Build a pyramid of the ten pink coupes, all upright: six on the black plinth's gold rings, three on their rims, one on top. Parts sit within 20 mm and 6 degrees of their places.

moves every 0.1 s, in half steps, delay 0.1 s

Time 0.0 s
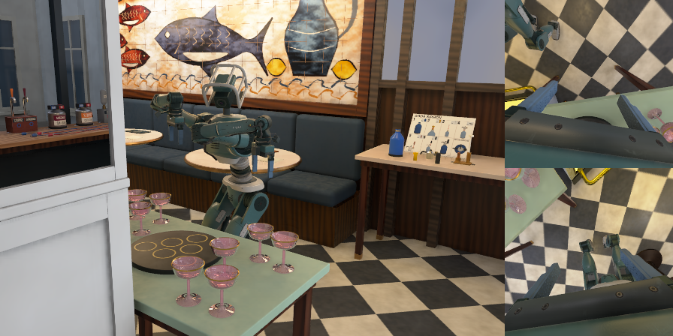C515 R402604775499600500447500585110e369562842 L508622690499600500553500415110e440583719

hold
R500500502 L502498502500500498500
R498502504 L506494503500500496500e500488504
R494506515 L521478512501500488500e495476511
R485514532500502500500 L539458526503498475500e493482511
R477520549500504500500 L555434542506494461500
R473526563 L562410556507490451500
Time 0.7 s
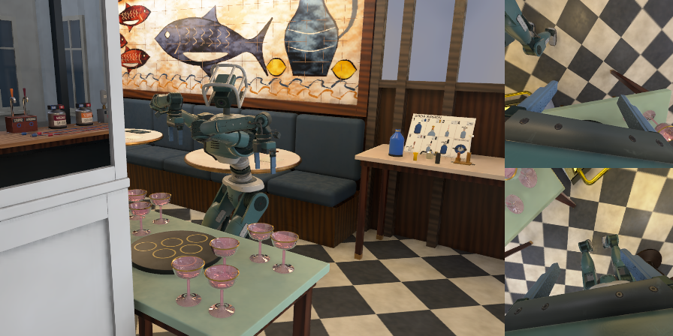C515 R400606780499600500448500585110e365563848 L514616694512599501553495416110e439581720

R470528572500504500500 L559392564506486445500
R468530574500504500500 L548382571508482443500
R466532574502504500500 L530376575506476441500
R466532574502504500500e478522579 L514374577504470441500
R468530574502504500500e483522582 L498376579502466443500
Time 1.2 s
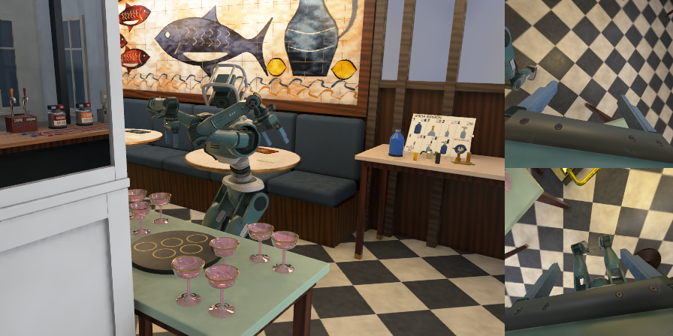C515 R391614799499600500451500587110e357569868 L526586713558581513558470424110e436588721

R468530576500504500500e487526584 L485376580498464446500
R468530574500504500500e491528585 L466380580494462446500
R468530574502504500500 L453384582490460445500
R468530574502504500500 L440392581486458443500
R468530574502504500500 L428400582484456443500
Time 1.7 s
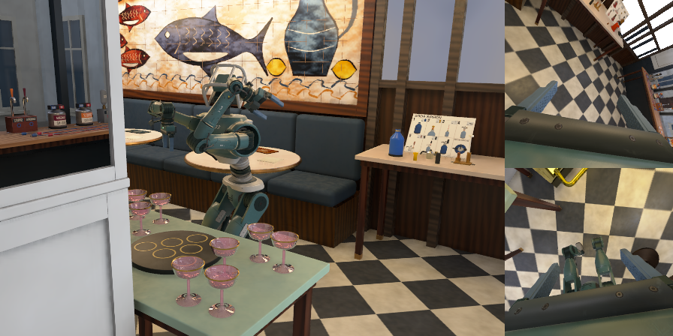C515 R382622819500600500454500589110e355577891 L518554734582546534558437448110e438596718

R466530574500504500500 L416408581480456444500
R468530574500504500500 L406418579476456444500
R468532574500504500500 L396428578474456443500
R469532570502504500500e535530579 L388440577474456443500
R474530559502504500500 L379452573471456441500
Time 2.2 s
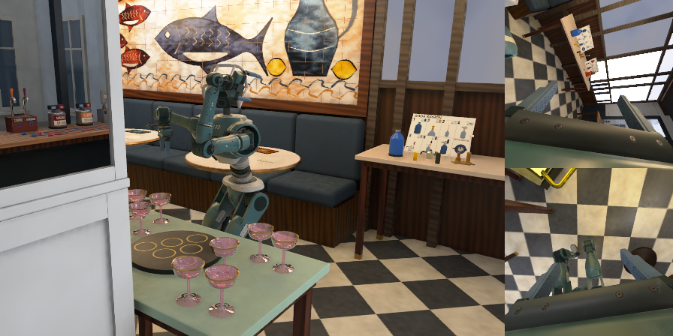C515 R374631839500600499458501591110e361588914 L494532756578514561531406483110e445599713

R482526542 L375464570469458441500
R489522525500502500500 L368476565469458439500
R493512511 L364490559469456441500
R498506502 L363504553467456441500
R500502500 L362516547467456441500
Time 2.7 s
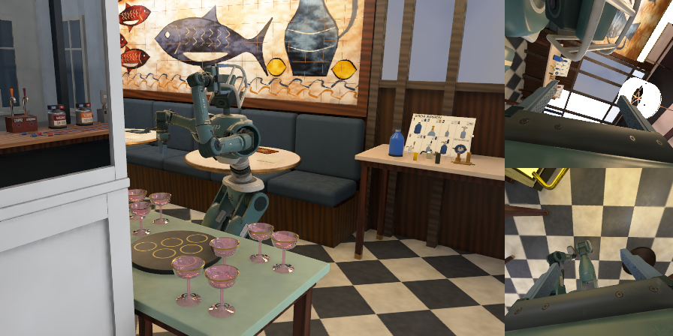C515 R370636847500600499459500591110e365591921 L463526772555500583483402511110e451597709

L359530539469454441500
L358544529469452441500
L365558519470454443500
L368570508468452445500
L375582495468452449500
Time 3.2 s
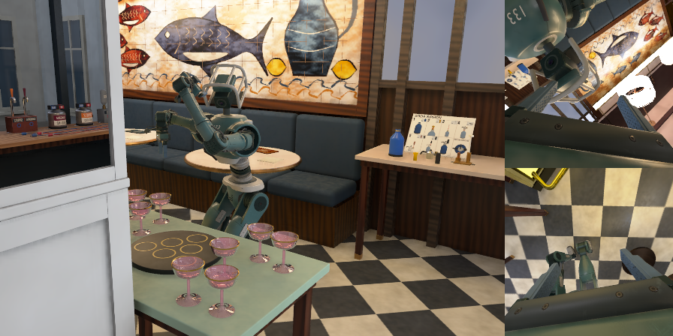C515 R370636847500600500460500591110e365591921 L426535782518506598431430518110e457592707

L381592483469450451500
L392600469467450453500
L403606458465452457500
L418612445465452459500
L430618433464454464500
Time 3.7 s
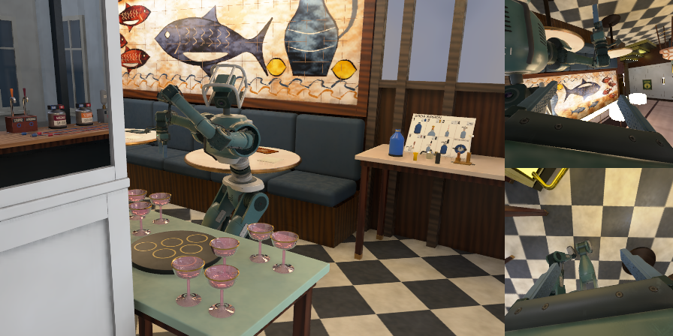C515 R370636847500600500460500591110e365591921 L394563775481539590404473492110e462586706

L445618423462458468500
L459618416463460470500
L476616408461462470500
L491614402461468472500
L507608399459472474500
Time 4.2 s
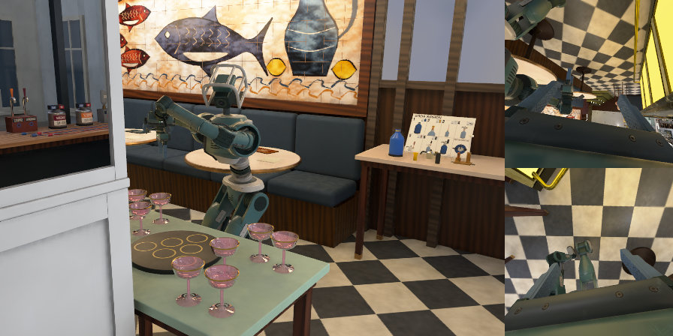C515 R370636847500600500460500591110e365591921 L383591756468570564407491464110e466585705

L519606395459476474500
L533600394459480474500
L547596394459484472500
L557588399461488472500
L568582400463492472500e532500495
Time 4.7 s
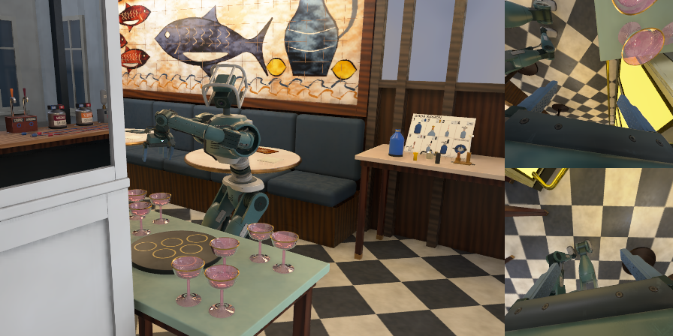C515 R370636847500600500460500591110e365591921 L389619728478594528415496447110e473587703

L567570414469496473500
L559552433475500477500
L544536457482502484500
L524518477491500491500
L509506491
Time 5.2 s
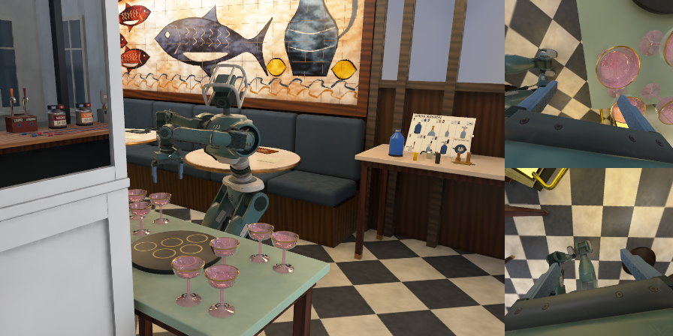C515 R370636847500600500460500591110e365591921 L405636707499600501417500445110e480588701

L502502498
hold
hold
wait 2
B502503501
B503506503
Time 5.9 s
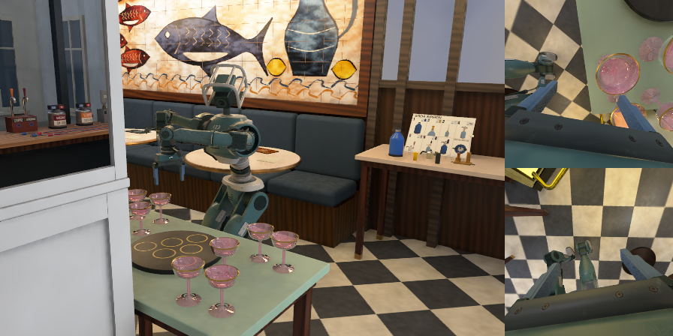C515 R370636847500600500459500591110e365591921 L405636706500600500417500444110e481589701

B505509504
B506512505
B508515506
B509518507
B511521508
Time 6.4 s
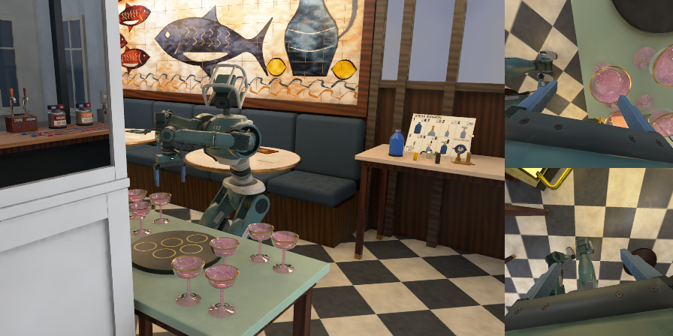C515 R370636837500600500458500591110e364591911 L409636697500600500418500443110e484589694

B512523509
B513525511
B514528512
B515530512
B516532513
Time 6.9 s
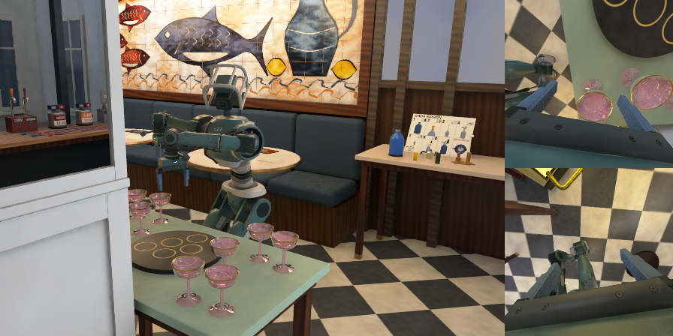C515 R372636817500600500454500589110e363591891 L416636679500600500420500439110e491589679

B517533514
B518535514
B519537515
B519538515
B520539516
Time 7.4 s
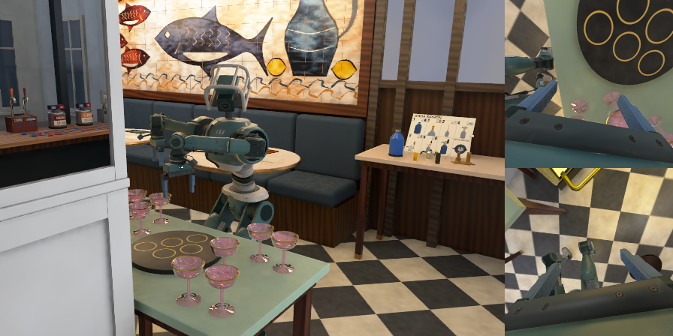C515 R375636790500600500449500586110e362591864 L426636655500600501424500435110e501589659

B520540516
B520540517
B521540517
B521540517
B521541516
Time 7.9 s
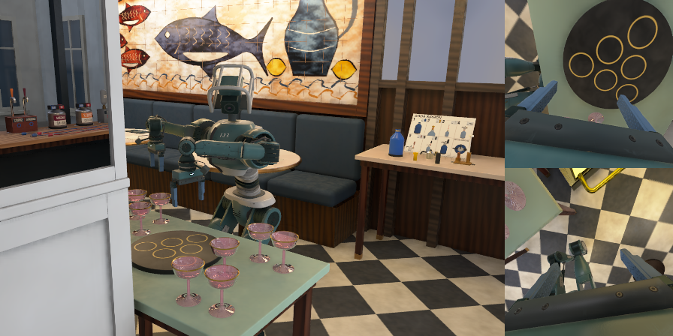C515 R380636761500600500444500583110e362591833 L439636628500600501428500431110e514589637

B520541516
B520540516
B520538516
B519538516
B518537515
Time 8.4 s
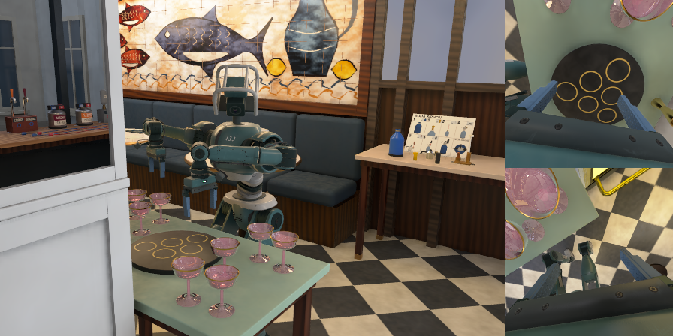C515 R386636732500600500439500579110e365591803 L454636603500600501432500426110e528589617

B518535514
B517533513
B516531513
B515529512
B514527512
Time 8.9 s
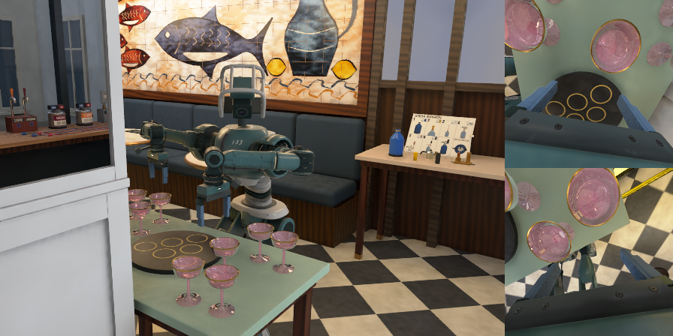C515 R394636708500600500435500576110e368591779 L468636583500600501436500423110e541589600

B513526511
B512523509
B511520508
B509517507
B507515506
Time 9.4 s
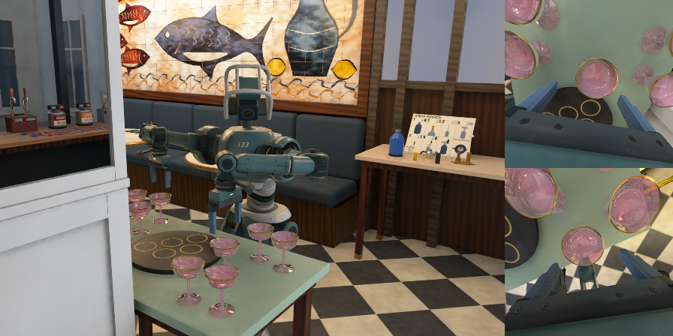C515 R399636693500600500433500574110e371591762 L477636570500600501439500421110e550589590

B506512505
B505509504
B503505502
hold
hold
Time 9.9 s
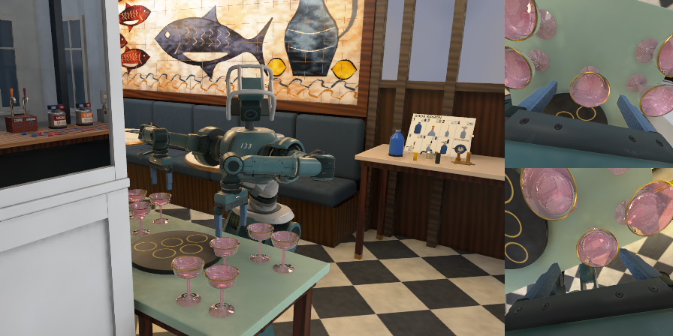C515 R401636687500600500432500573110e372591756 L480636566500600501440500420110e553589586

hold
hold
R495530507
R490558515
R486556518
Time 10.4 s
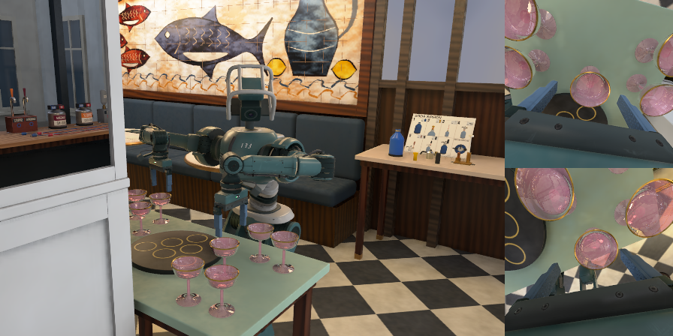C515 R400642689500600500432500573110e373594759 L480636566500600500440500420110e553589586

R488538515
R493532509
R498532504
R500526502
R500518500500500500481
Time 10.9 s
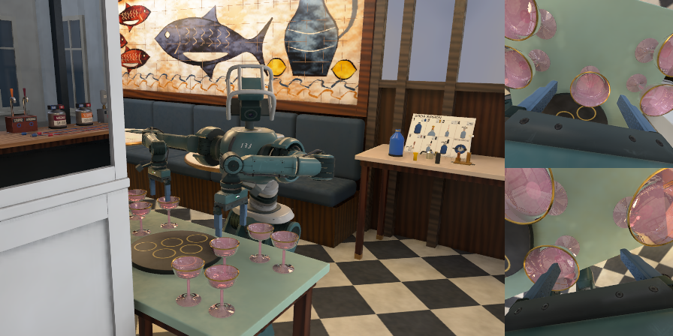C515 R398651691500600500432500573110e374597762 L480636566500600500440500420110e553589586

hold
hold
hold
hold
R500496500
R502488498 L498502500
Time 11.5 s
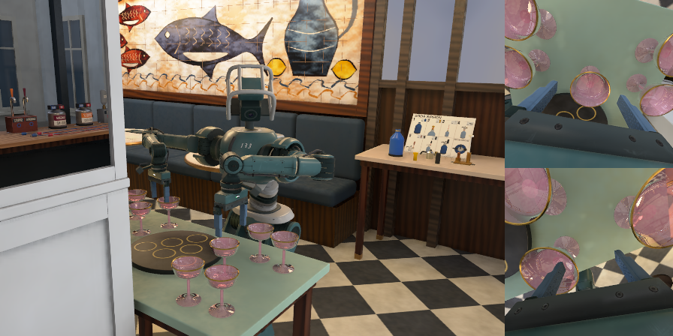C515 R398652691500600500432500573091e374597762 L480636566500600500440500420110e553589586

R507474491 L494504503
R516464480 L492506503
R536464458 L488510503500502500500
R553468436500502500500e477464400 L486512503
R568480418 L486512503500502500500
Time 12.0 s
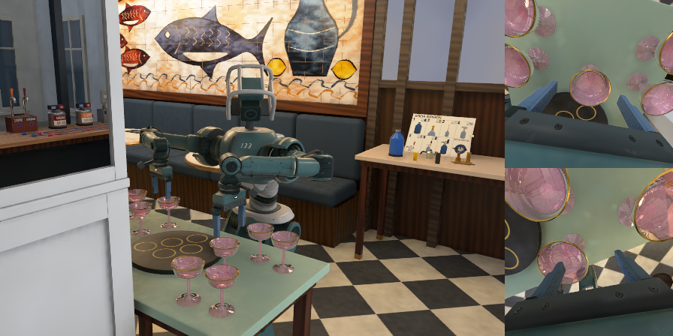C515 R404645685500600500432500573091e370593749 L478638567500600500439500421110e551589586

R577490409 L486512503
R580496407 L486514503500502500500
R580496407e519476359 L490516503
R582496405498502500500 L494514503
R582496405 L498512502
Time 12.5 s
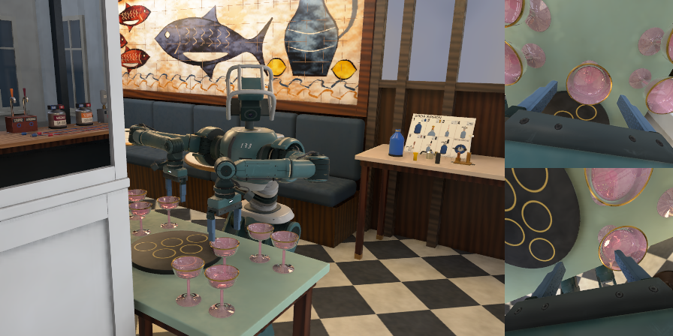C515 R424642660500600500433500574091e373585711 L475642568500600500438500422110e548590585

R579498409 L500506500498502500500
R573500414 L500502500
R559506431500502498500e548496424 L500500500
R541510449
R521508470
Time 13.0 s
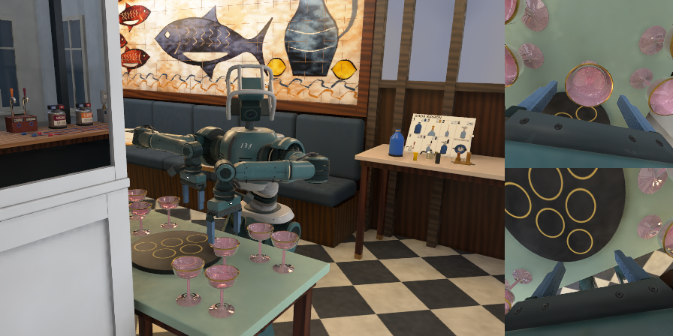C515 R443643639500600501434500575091e386584686 L475643568500600500437500422110e549591585

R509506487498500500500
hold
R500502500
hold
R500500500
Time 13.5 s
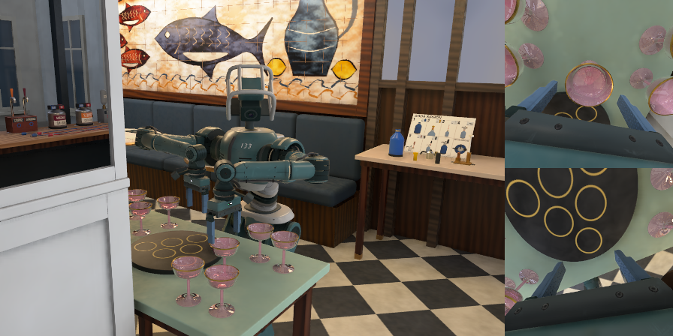C515 R445644636500600500434500575091e387585685 L475643568500600500437500422110e549590585

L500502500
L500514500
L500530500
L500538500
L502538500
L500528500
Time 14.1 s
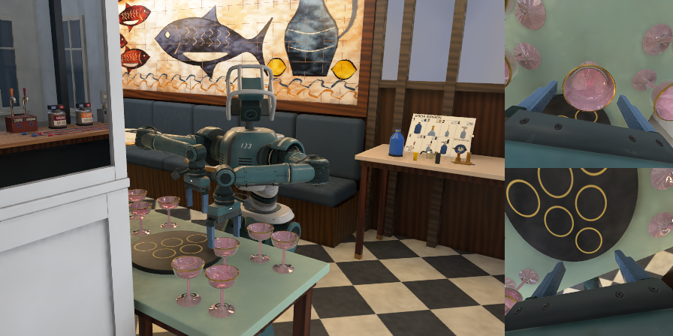C515 R445644636500600500434500575091e387585685 L475649568500600500437500422110e549593585

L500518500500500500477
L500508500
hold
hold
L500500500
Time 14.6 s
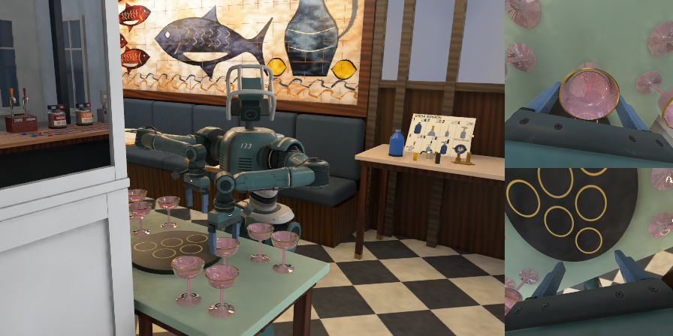C515 R445644636500600500434500575091e387585685 L475652568500600500437500422093e549594585

hold
R500500500500500500519 L500500500500500500493
R498500502 L500496500500500500504
R493500509 L498488502
R480498524500502500500 L493474509500502500500
R466496540500504500500 L484462520500506500500
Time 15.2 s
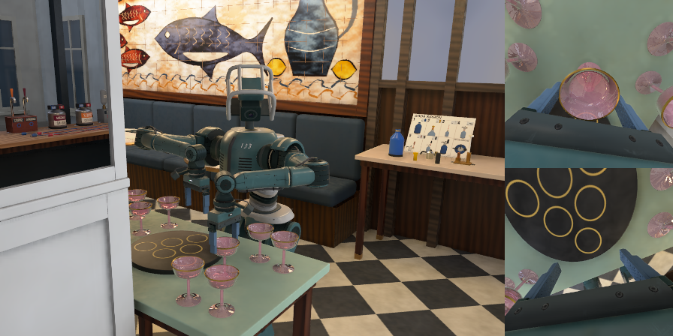C515 R444644638500600500434500575110e385585687 L475651568500600500437500422092e548593585

R452496558500506500500 L470460539500514500500
R441494571500508500500 L454466561500522500500
R434494578500510500500 L440478579500526500500e451478497
R432494580500510500500 L433488590502528500500
R434494578502508500500 L432494594502530500500
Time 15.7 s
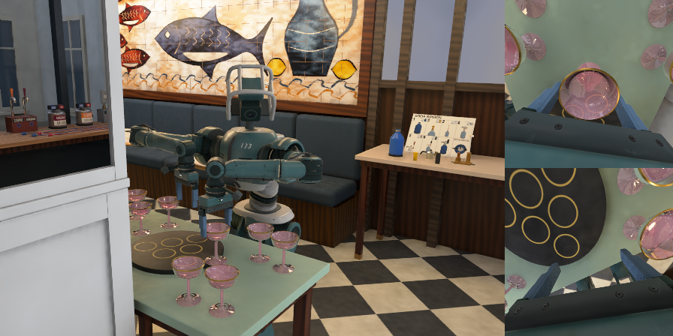C515 R431642653500600499439501579110e376585704 L465643580500600499427499432092e541589584

R436494577502508500500 L430496594500530500500
R438496575502508500500e484508610 L431496590500528500500
R441500571500508500500e492508612 L437498585500528502500
R452504556500508502500 L449504570500524502500
R466508540502506502500 L463508550502520500500
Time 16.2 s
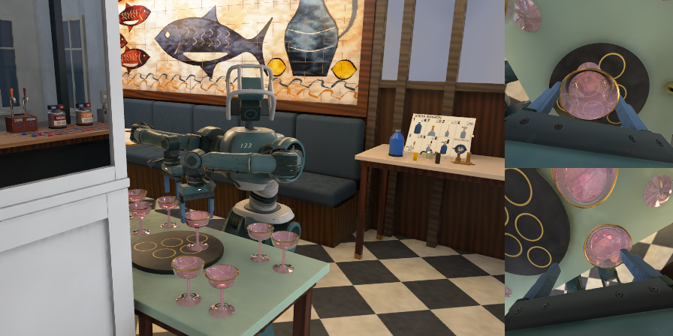C515 R413641675500600499446501584110e369589738 L446642607500600500410500456092e517587586

R482508522 L481508526502512500500
R493506509 L491506511
R498502502
hold
hold
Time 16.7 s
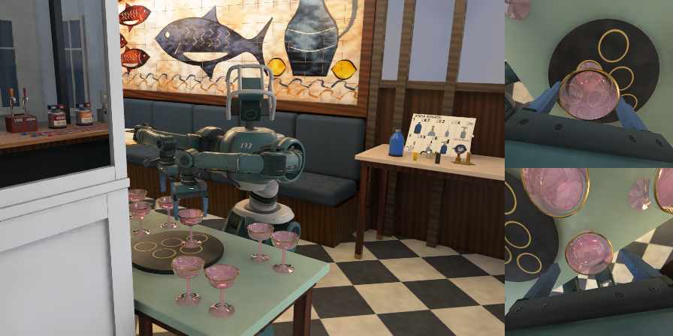C515 R409643679500600500447500585110e370590743 L442643612500600500407500463092e514588587

hold
R500516500 L502508500
R500530500 L502518500
R498538500 L502522500
R498538500 L500522500
R500530500 L500518500
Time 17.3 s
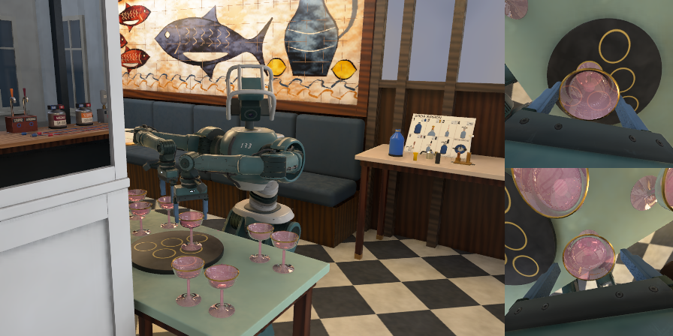C515 R409649679500600500447500585110e369593742 L443647612500600500407500463092e514590587

R500518500500500500477 L500512500500502500517
R500508500
L500504500500500500500
hold
hold
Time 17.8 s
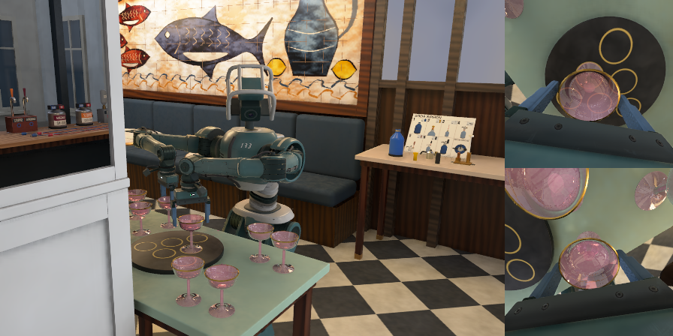C515 R409653679500600500447500585095e369594742 L442649612500600500407500463109e514590586

hold
L500498500
R500496500500500500490 L500494500
R500490500 L500486500
R502478496500502500500 L502468496
R503468490500504500500 L502452486498502498500
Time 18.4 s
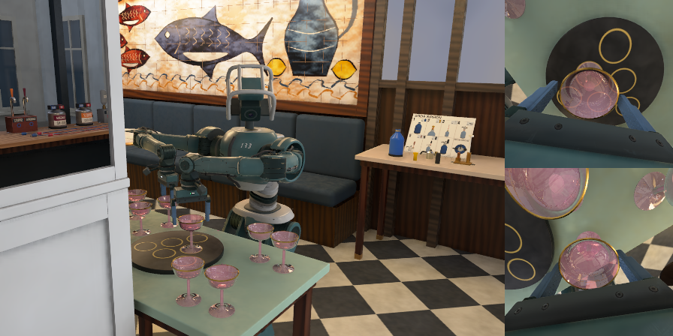C515 R409651679500600500447500585094e369594742 L442647612500600500407500463109e514590587

R505462475500508500500 L504448463496504498500
R508466459500514500500 L505454437494506499500
R512478440500518500500e501476436 L510476408492506497500
R514488428500520500500 L514494386490506497500
R516494422500520500500 L515506376490508497500
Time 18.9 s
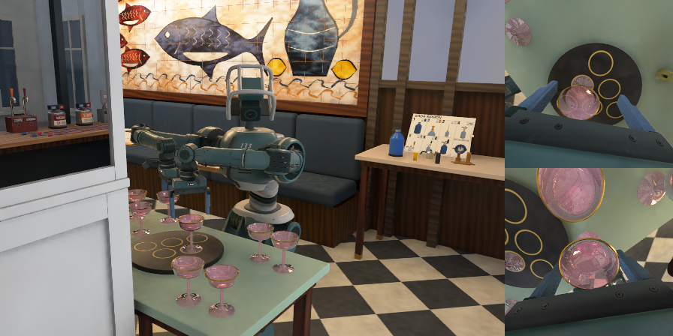C515 R412643666500600500459500591094e369588728 L445637593502600494405500468109e518585586

R517496420498522500500 L514508374490508497500
R517496420498522500500 L512510374490508497500
R517496420498522500500 L514510374490506497500e500502500
R517496420500522500500 L514508374488506497500
R517496420500522500500 L512506372488508499500
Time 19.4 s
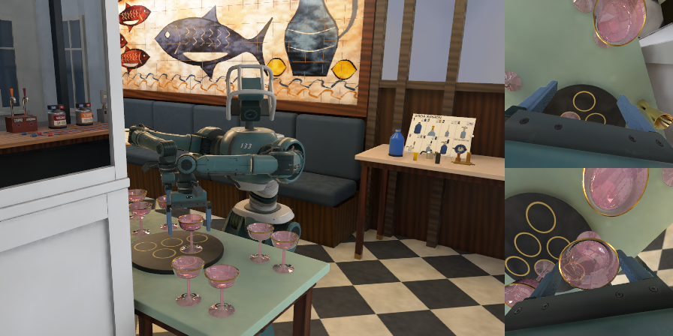C515 R416642647500600500477500597094e373587711 L448639562504599486404500473109e520587586

R516498424498522500500 L511510378488508499500
R515502430498520500500 L512514386490508497500
R512506444498518500500e527494453 L508516407490506497500
R508510461500514500500 L505516431492504499500
R504506479500508500500 L502512462494502501500
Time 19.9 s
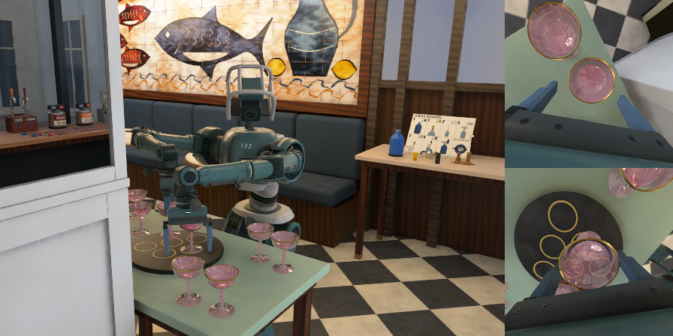C515 R420643629500600500495500600094e380586694 L451641533505597478402500480109e512590587

R501504492500504500500 L498506484
R500502498
hold
L500500500
hold
R500500500 L500502500
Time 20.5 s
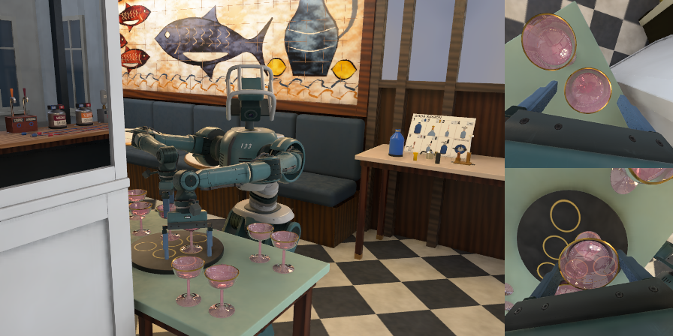C515 R420644627500600500498500600094e382586692 L451643530504597476402500480109e510592588

R504508498 L498514500
R510516495 L500528500
R510520495 L500538500
R506520495 L500536498
R502514498 L500528500
